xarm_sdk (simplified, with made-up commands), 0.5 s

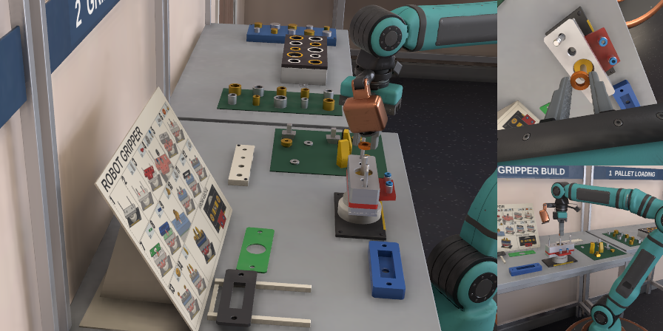R 350 94 166, 1 -1 -100, -87 49 -1, 25. Camera 729 1506 798, -9 -90 -43, -100 9 3
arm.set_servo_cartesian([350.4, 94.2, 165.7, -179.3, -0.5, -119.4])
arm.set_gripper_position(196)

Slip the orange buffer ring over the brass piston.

arm.set_servo_cartesian([350.6, 101.4, 156.7, -179.8, -0.3, -119.8])
arm.set_gripper_position(7)
